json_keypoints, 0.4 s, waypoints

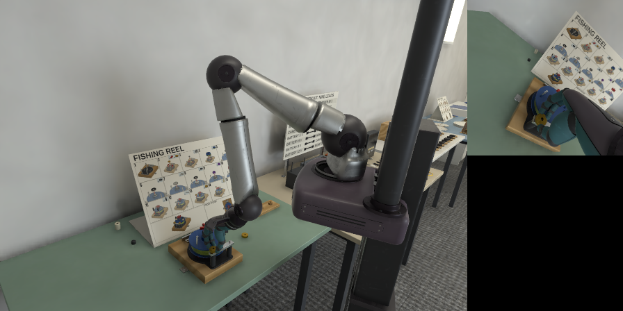R 377 113 106, 4 -2 -100, 89 -45 4, 15, tips 13 31 124, 25 63 125, 6 60 125, -10 43 56, -22 41 51. Base. Camera 17 857 732, 36 -86 -35, -91 -41 6
{"arm": {"points": [371.9, 115.6, 225.7, 360.9, 121.3, 105.1, 392.5, 105.5, 106.6], "thumb": [13.5, 31.3, 123.7], "index": [24.5, 63.1, 125.1], "middle": [5.8, 60.1, 124.9], "ring": [-9.6, 42.7, 56.0], "little": [-21.7, 41.4, 51.1]}, "base": [0.0, 0.0, 0.000]}

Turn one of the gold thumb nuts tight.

{"arm": {"points": [372.0, 116.1, 226.2, 367.5, 118.6, 105.9, 385.5, 108.6, 106.8], "thumb": [26.5, 64.2, 108.8], "index": [20.4, 45.0, 117.9], "middle": [4.8, 45.8, 118.4], "ring": [-10.1, 42.2, 56.1], "little": [-21.1, 40.6, 51.4]}, "base": [0.1, 0.0, 0.000]}
